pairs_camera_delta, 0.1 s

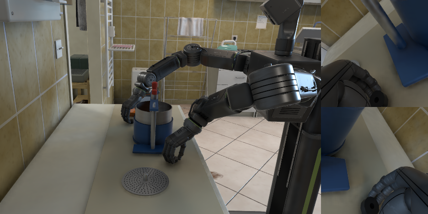R -131 60 1197, -4 95 32, -70 20 -69, 24, tips 11 22 105, 18 59 105, 3 57 104, -11 53 102, -23 55 92. L 46 173 891, -4 95 32, 96 -5 27, 24, tips 14 -21 104, 18 -57 106, 3 -57 105, -10 -51 103, -23 -53 92. Base. Camera 1275, 4 -95 -32

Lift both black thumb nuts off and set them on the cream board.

R: position x=+0 y=-2 z=-1 grip=+4 thumb thumb_x=+0 thumb_y=-2 thumb_z=+0 index index_x=+0 index_y=+3 index_z=+0 middle middle_x=+0 middle_y=+3 middle_z=+0 ring ring_x=+0 ring_y=+4 ring_z=+0 little little_x=+0 little_y=+4 little_z=+0 | L: position x=+0 y=-2 z=-1 grip=+3 thumb thumb_x=-1 thumb_y=+1 thumb_z=+0 index index_x=+0 index_y=-1 index_z=+0 middle middle_x=+0 middle_y=-2 middle_z=+0 ring ring_x=+0 ring_y=-2 ring_z=+0 little little_x=+0 little_y=-2 little_z=+0 | base forward=+0 left=+0 turn_left=+0.0
